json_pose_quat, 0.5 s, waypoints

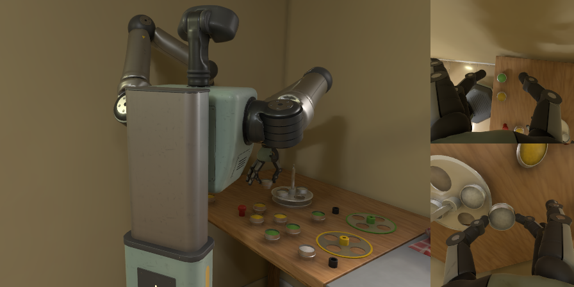R 575 -57 99, -1 1 -100, -60 80 1, 44, tips 0 -33 145, 23 81 144, 0 29 147, -23 78 145. L 497 278 299, 24 44 -87, 87 -49 0, 59, tips 0 40 145, 23 -101 131, 0 -38 147, -23 -102 129. Base. Camera -836 -468 582, 88 41 -22, 42 -91 1
{"right": {"position": [0.575, -0.057, 0.099], "rotation": [0.001, 0.318, -0.948, -0.005], "gripper": 0.044, "thumb": [0.000, -0.033, 0.145], "index": [0.023, 0.081, 0.144], "middle": [0.000, 0.029, 0.147], "ring": [-0.023, 0.078, 0.145]}, "left": {"position": [0.497, 0.278, 0.299], "rotation": [0.132, -0.833, -0.490, -0.221], "gripper": 0.059, "thumb": [0.000, 0.040, 0.145], "index": [0.023, -0.101, 0.131], "middle": [0.000, -0.038, 0.147], "ring": [-0.023, -0.102, 0.129]}, "base": [0.000, 0.000, 0.000]}

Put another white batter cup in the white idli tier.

{"right": {"position": [0.652, -0.114, 0.101], "rotation": [-0.002, 0.304, -0.953, -0.003], "gripper": 0.030, "thumb": [0.000, -0.021, 0.143], "index": [0.023, 0.077, 0.145], "middle": [0.000, 0.012, 0.142], "ring": [-0.023, 0.079, 0.145]}, "left": {"position": [0.498, 0.277, 0.299], "gripper": 0.060, "thumb": [0.000, 0.040, 0.146], "index": [0.023, -0.104, 0.128]}}
